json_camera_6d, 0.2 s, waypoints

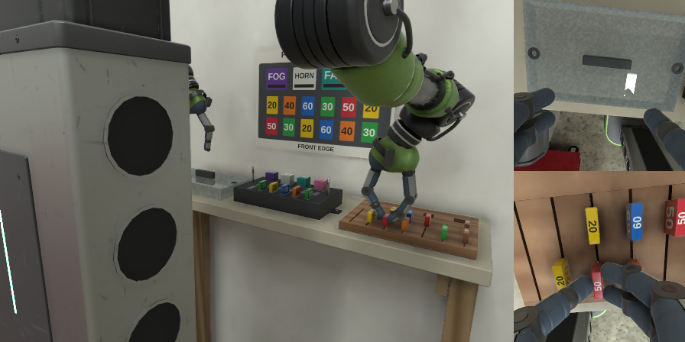R 263 83 673, -1 98 22, 83 13 -54, 6, tips 0 -14 146, 12 10 148, -12 10 148. L -179 -77 949, 0 97 25, 84 14 -53, 80, tips 0 49 145, 12 -48 147, -12 -48 147. Base. Camera 1118, 1 -98 -22
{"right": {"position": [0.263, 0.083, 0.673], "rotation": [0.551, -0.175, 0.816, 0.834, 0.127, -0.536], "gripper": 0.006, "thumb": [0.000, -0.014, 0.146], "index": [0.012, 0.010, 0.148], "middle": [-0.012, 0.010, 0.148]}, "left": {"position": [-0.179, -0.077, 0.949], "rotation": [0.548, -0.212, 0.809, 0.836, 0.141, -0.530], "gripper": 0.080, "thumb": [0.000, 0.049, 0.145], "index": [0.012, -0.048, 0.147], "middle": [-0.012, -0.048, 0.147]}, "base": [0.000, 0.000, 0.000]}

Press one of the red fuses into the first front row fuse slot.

{"right": {"position": [0.258, 0.061, 0.672], "rotation": [0.551, -0.175, 0.816, 0.834, 0.127, -0.536], "gripper": 0.000, "thumb": [0.000, 0.005, 0.136], "index": [0.012, -0.004, 0.140], "middle": [-0.012, -0.004, 0.140]}, "left": {"position": [-0.179, -0.077, 0.949], "rotation": [0.548, -0.213, 0.809, 0.836, 0.141, -0.530], "gripper": 0.081, "thumb": [0.000, 0.049, 0.146], "index": [0.012, -0.048, 0.147], "middle": [-0.012, -0.048, 0.147]}, "base": [0.000, 0.000, 0.000]}
